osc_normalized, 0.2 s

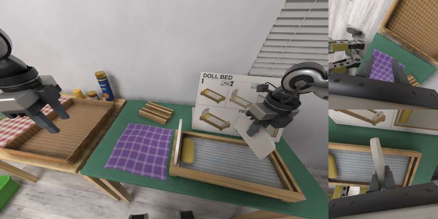R 348 -339 161, 1 1 -100, 6 -100 -1, 10. L 362 293 241, 0 0 -100, 100 8 0, 45. Base. Camera 124 -5 482, 75 -4 -66, -6 -100 0

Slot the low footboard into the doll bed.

[0.000, 0.000, 0.000, 0.000, 0.000, 0.000, 1.00, 0.000, -0.007, 0.000, 0.000, 0.000, 0.000, 0.19, 0.000, 0.000, -0.179]
